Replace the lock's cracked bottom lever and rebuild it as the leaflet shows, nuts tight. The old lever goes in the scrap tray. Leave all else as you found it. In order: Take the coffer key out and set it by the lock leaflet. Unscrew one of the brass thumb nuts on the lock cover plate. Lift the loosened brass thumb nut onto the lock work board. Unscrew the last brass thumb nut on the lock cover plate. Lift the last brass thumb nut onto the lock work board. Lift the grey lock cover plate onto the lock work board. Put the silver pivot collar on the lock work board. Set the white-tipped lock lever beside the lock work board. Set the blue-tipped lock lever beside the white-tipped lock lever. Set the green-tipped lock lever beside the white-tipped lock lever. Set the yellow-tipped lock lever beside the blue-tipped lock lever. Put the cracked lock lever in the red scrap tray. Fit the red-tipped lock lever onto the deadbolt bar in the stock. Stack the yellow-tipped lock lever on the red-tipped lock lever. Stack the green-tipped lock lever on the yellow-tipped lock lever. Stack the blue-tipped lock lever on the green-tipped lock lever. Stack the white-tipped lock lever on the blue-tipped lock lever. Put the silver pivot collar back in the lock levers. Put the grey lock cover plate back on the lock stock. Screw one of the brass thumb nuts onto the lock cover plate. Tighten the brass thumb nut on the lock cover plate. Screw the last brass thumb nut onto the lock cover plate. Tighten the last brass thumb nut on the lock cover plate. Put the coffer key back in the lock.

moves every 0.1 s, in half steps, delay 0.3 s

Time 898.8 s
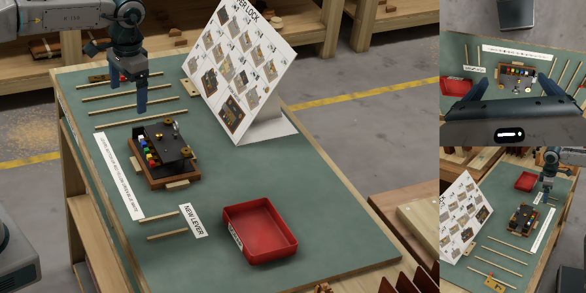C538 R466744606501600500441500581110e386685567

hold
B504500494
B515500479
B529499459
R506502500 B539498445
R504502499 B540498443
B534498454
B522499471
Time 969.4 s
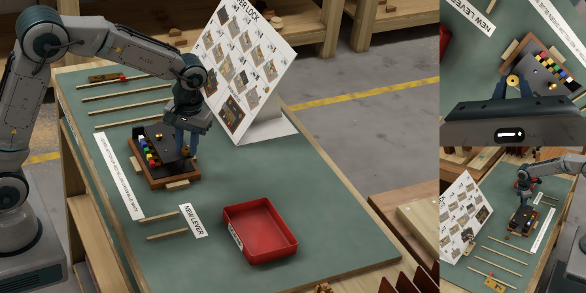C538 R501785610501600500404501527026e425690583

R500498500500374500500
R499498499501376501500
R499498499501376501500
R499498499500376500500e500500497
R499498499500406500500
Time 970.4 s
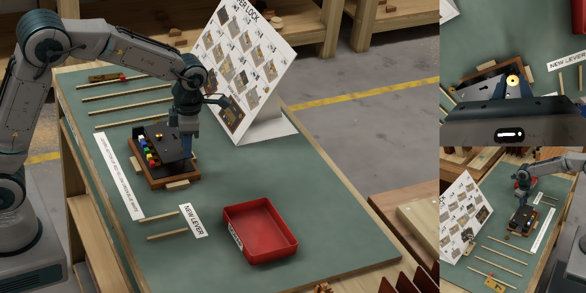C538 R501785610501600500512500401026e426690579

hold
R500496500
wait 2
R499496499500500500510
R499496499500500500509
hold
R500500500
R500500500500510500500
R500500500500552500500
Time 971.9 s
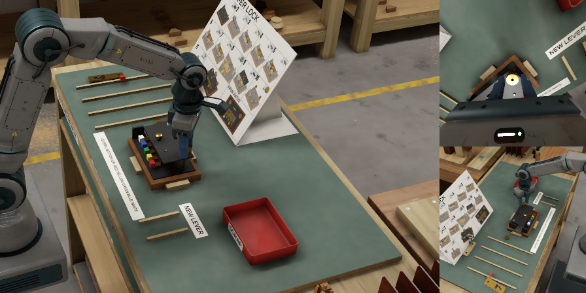C538 R501784610501600500468500405035e426690579

R500500500500622500500
R501500499500622500500
R503500500500622500500
R501500501500622500500
R500500500500622500500
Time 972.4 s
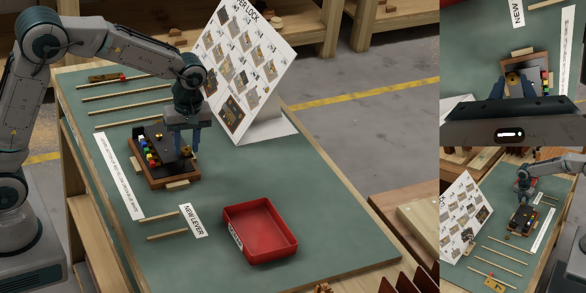C538 R501784610501600500401501485035e425690582

R500500500500622500500
R501500499500622500500
R501500499500624500500
R500500497501624501500
R499500499501622501500
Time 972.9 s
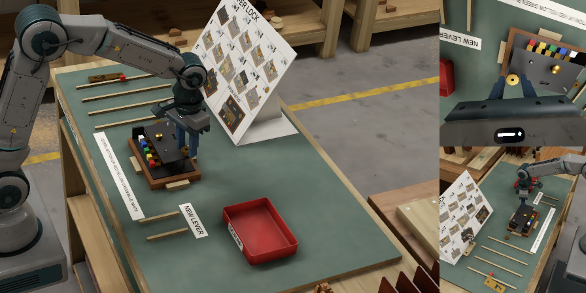C538 R501784610501600500440501580035e424690584

R499500499499622501500
R500500500499622501500
R500500500500622500500
R499500499500622500500
R499500499500622500500e491502519
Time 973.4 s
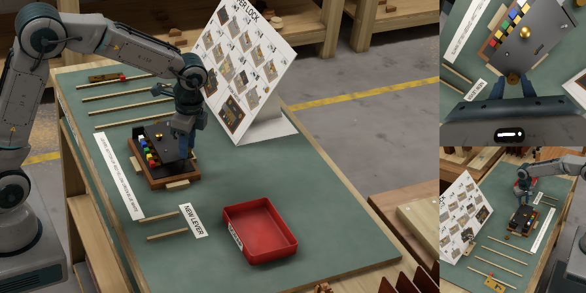C538 R501784610500600500544500590035e423691587

R499500499500624500500
R497500500500622500500
R499500499500612500500
R500500500500570500500
R501500501499526501481
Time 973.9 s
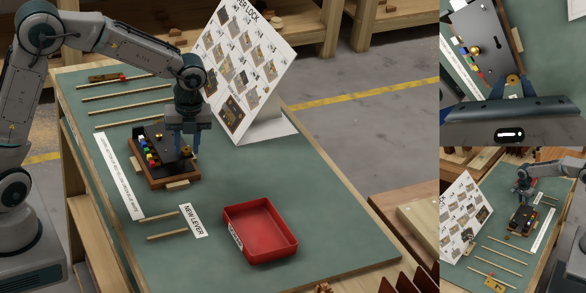C538 R501784610500600500600500502035e422691591

R500500500
hold
hold
R500500500500490500500
R500500500501448499500
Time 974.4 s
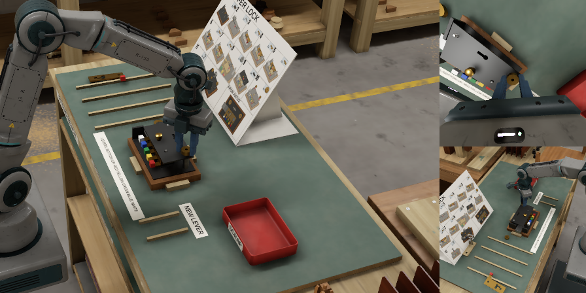C538 R501784610500600500592500461025e421691593

R501500499501406499500
R501500499500386500500
R503500500500382500500
R501500501500382500500
R501500501501382499500
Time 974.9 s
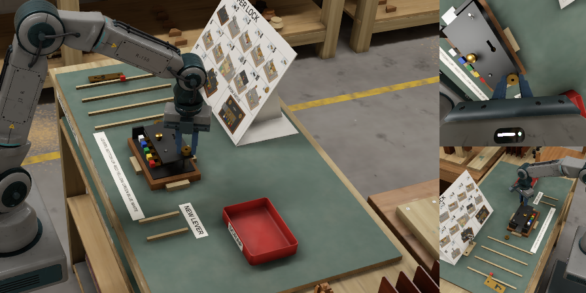C538 R501784610500600500600500505025e422691591

R501500501501382499500
R501500501500380500500
R501500501500380500500
R501500501501382499500
R501500501501382499500
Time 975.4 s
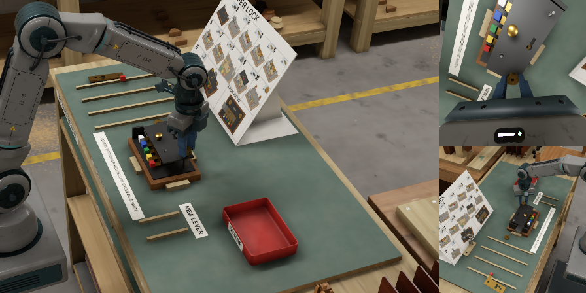C538 R501784610500600500546500589025e423691588

R500500503500382500500
R499500501501382501500
R499500501501382501500
R499500501500380500500
R499500501500380500500
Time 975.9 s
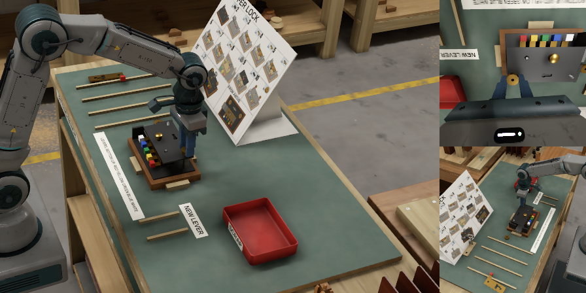C538 R501784610501600500437501577025e424691584

R499498501501382501500
R499498501501382501500
R499498499501382501500
R499498499501382501500
R499498499500382500500
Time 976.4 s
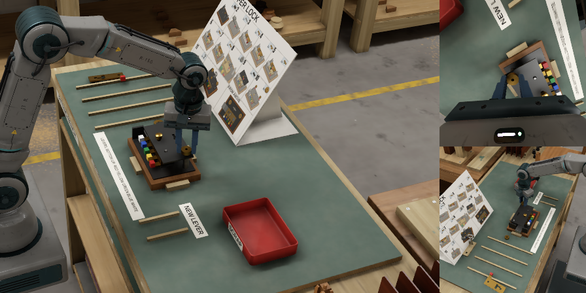C538 R501784610501600500400501493025e425690582

R499498499500380500500
R499500499500380500500
R499500499500392500500
R500496500500434500500
R500494500
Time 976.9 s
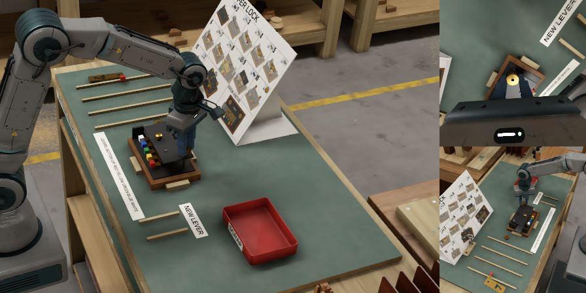C538 R501784610501600500457500410025e425690579

R500496500501496501500
hold
R500498500500500500500
hold
R500496500
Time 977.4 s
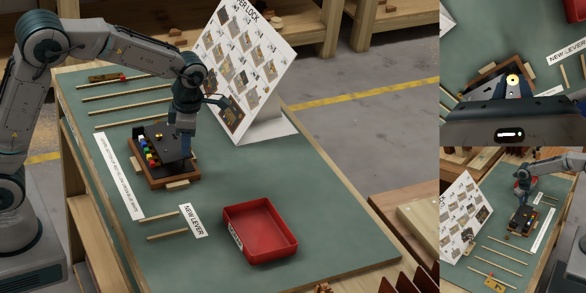C538 R501783610500600500496500400025e426690578

R500486497
R503476494500504500500
R506472486500520500500
R513476475500538500500
R517484465500556500500
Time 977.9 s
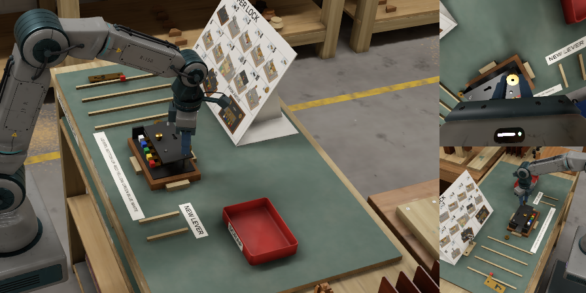C538 R501781610500600500496500400025e425690578

R520494460500568500500
R524502454500578500500
R525504453500582500500
R522512456497584500500
R519524461497578500500
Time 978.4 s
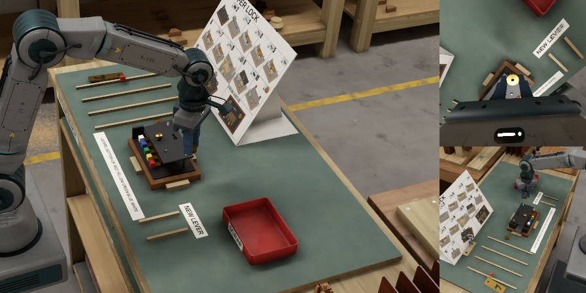C538 R504777602501600500454500411025e425690577

R514548471500550500500
R510568478e528512510
R505584488
R503582497
R500564500
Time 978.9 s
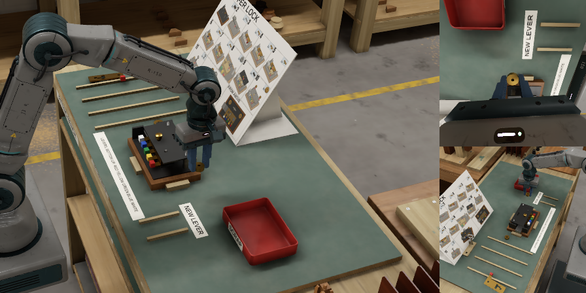C538 R509784592500600500412500453025e429691577

R500540500
hold
R500504500
hold
hold
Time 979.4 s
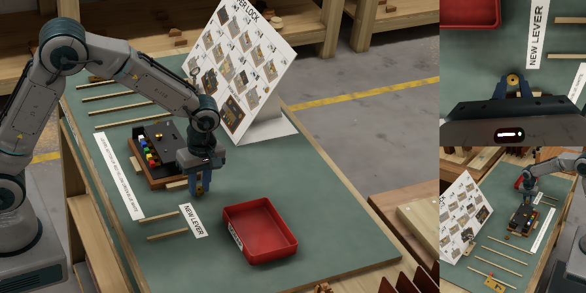C538 R510800591500600500412500453025e436694579

hold
hold
R500504500
R500508500500500500515
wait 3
R500498500
R500486500
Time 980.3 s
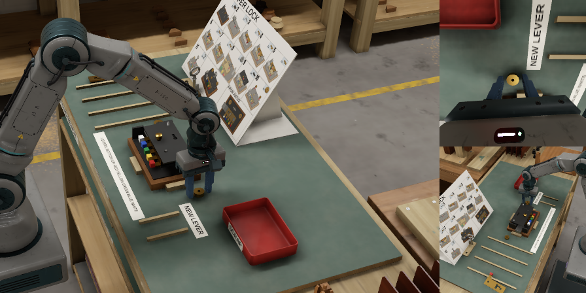C538 R510802591500600500412500453040e437695579

R500466500
R497436503
R491412508500502500492
R475406528
R458418549500502500500
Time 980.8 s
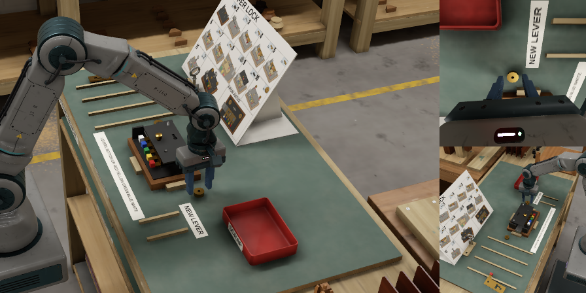C538 R510797591500600500412500453040e435694579

R441446569500504500500
R432472580500508500500
R425492587500508500500
R428498587501506499500
R435500575501506499500
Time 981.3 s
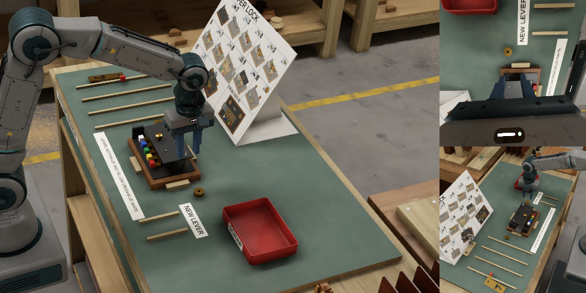C538 R500778603501600500411501455032e422689578

R449500560
R465508539500502500500
R482514522500502500500
R494512508
hold
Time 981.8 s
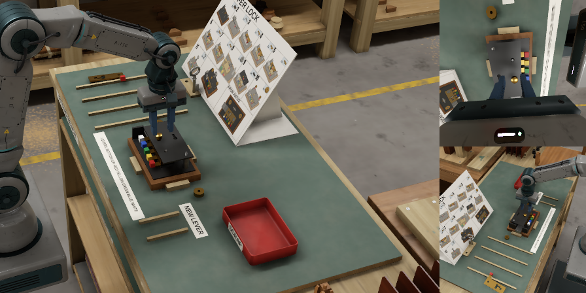C538 R484777622502600501408502460032e413687579

hold
hold
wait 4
R500510503500500503500
R497520506
R498528504
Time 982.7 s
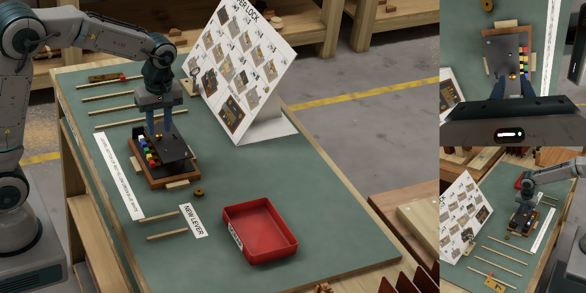C538 R483779624502600501408502461032e413687580

R499526501
R500520500
R500514500
hold
hold
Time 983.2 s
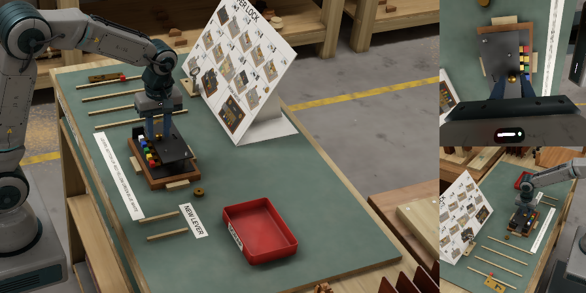C538 R483785624501600500408501461032e415688581

hold
R500500500500500500468
hold
hold
hold
R500494500
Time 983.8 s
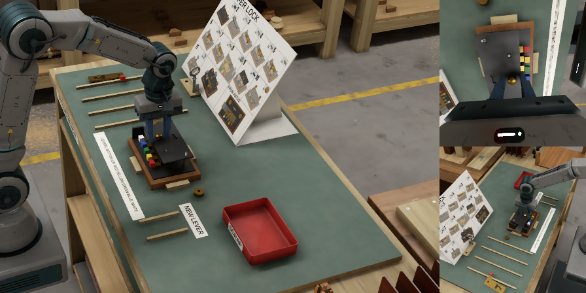C538 R482786625501600501408501461026e416688581

R500484500
R503472500
R507464502
R521470508
R539480516
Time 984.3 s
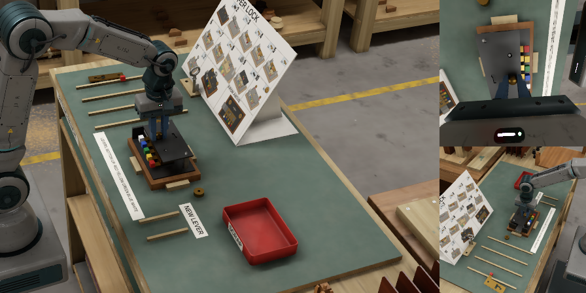C538 R483784625500600500408501461017e416688581

R561492526
R580496535
R586502538
R585510537
R571528530
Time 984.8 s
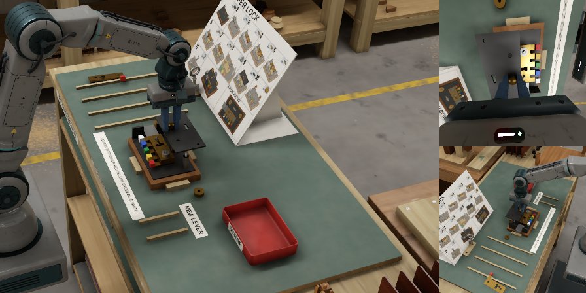C538 R492779628500600500408500461017e420689583

R551550524
R529568514
R511578506
R501570501
R500548500
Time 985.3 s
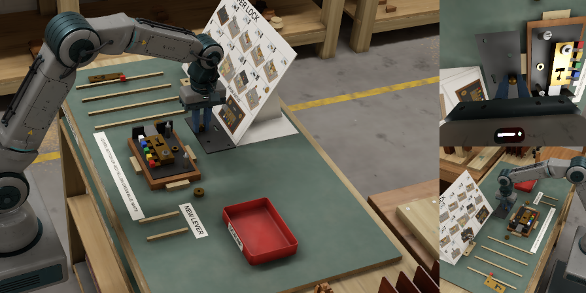C538 R510787636500600500408500461017e438698592

R499524499
R499508499
hold
hold
hold
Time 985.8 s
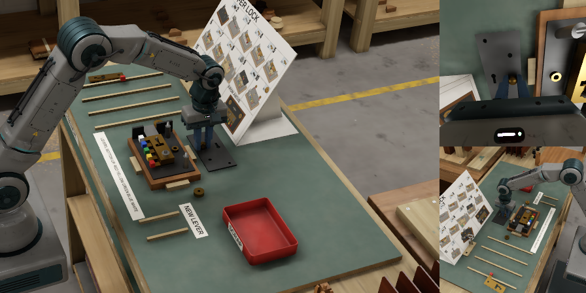C538 R511801636501600500408501461017e444702595

hold
R500498500
R500502500500500500515
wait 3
R500498500
R500484500
R499466499
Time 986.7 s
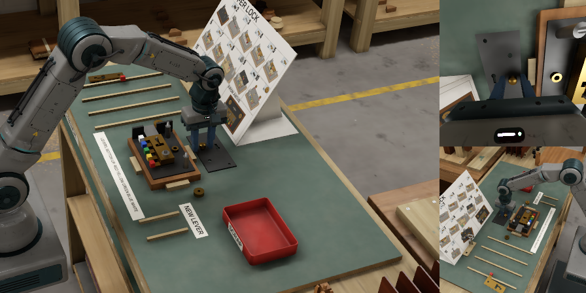C538 R511801637501600500408501461032e444702595

R493438493
R487418485
R466420466
R446440443
R431468427
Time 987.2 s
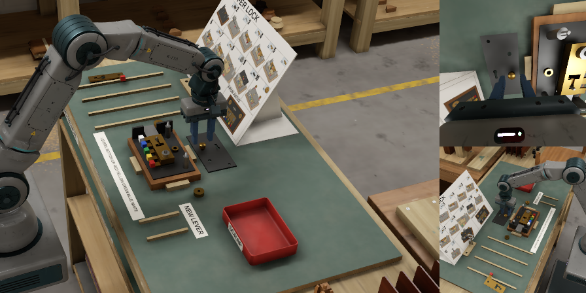C538 R510792636501600500408501461032e441700594

R426488421
R431498430
R445500442
R464508463
R481516479
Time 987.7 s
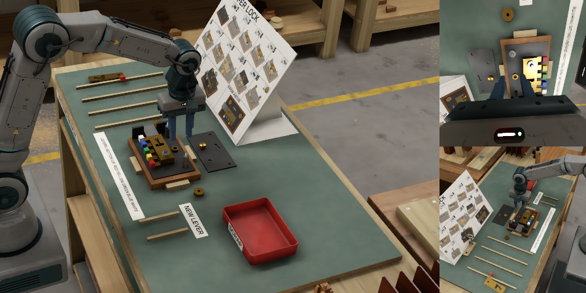C538 R495782620501600501408501461032e424690583

R493512493
hold
R500500500
hold
R500504500
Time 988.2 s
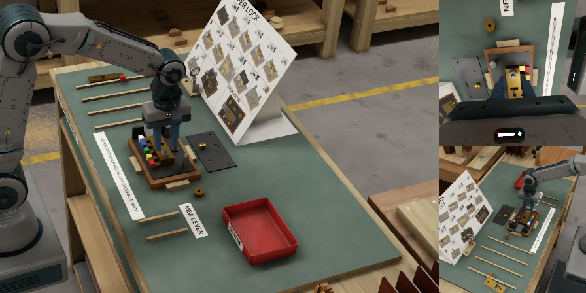C538 R488784613501600501408501461032e416687578

R499516499
R499530499
R500528500
R500518500
hold
hold
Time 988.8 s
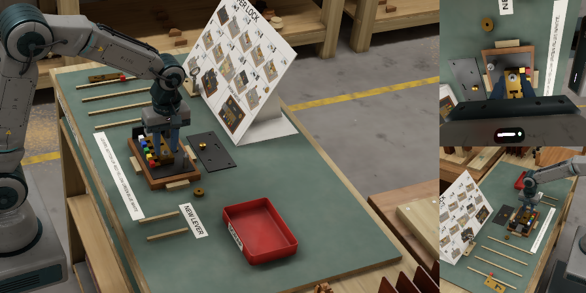C538 R488788613500600500408501461032e417688579

R500500500
R500500500500500500481
hold
hold
R500500500
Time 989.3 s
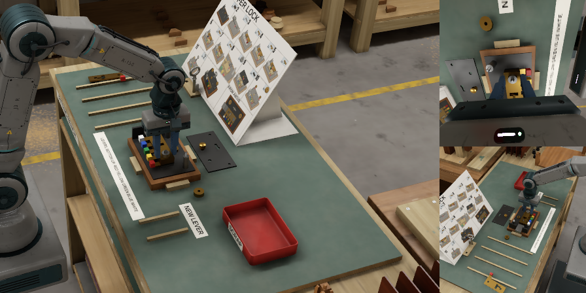C538 R488789613501600500408501461031e418688579

R500494500
R500480500500500500490
R502468496
R502460490
R506466473
R508480452
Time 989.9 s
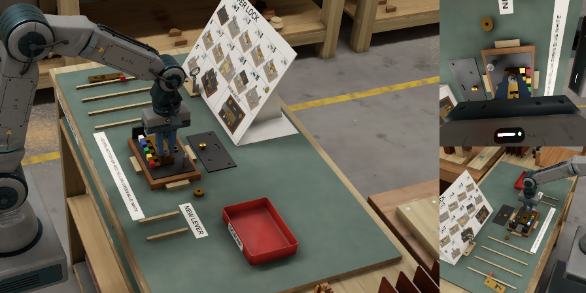C538 R488787613501600500408501461019e417688579

R513496431
R517504414
R519522413
R517546423
R511568447
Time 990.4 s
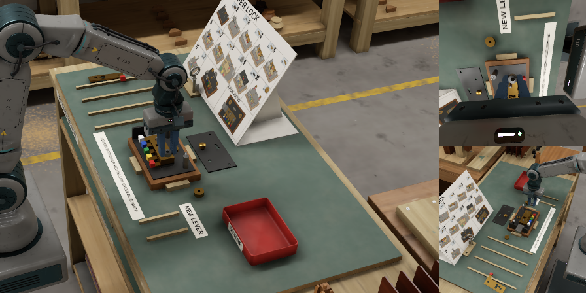C538 R490781602501600501408501461019e414687576

R506580473
R502574490
R500556497
R500532500
hold
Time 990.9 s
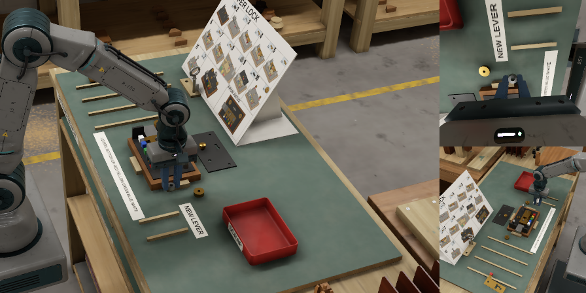C538 R493796588500600500408500461019e419688574

hold
hold
hold
R500500500
R500502500500500500513
hold
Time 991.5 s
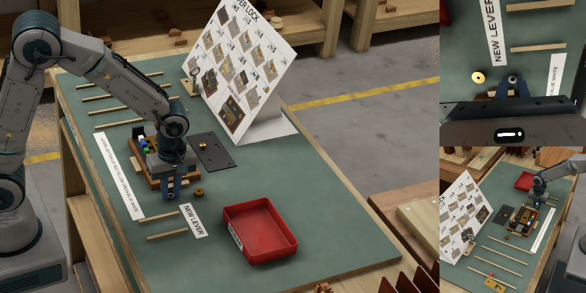C538 R493802587501600500408501461019e424689575

R500500500
hold
R500496500
R500484500
R499466501
R495438510
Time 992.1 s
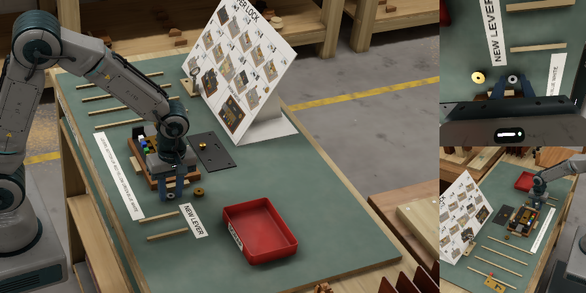C538 R493802587501600500408501461032e424689575

R488416522500500500494
R472418550
R458436576
R450464594
R445486601
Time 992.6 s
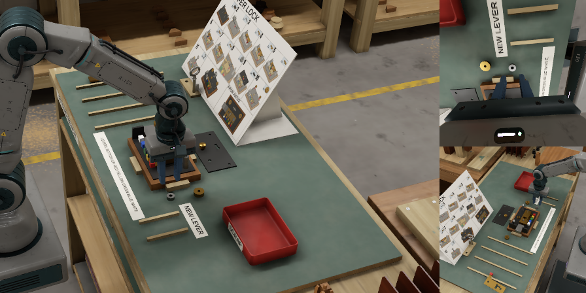C538 R490786592501600500408501461026e414687574

R444498602
R445500601
R453502585
R463506566
R478516541
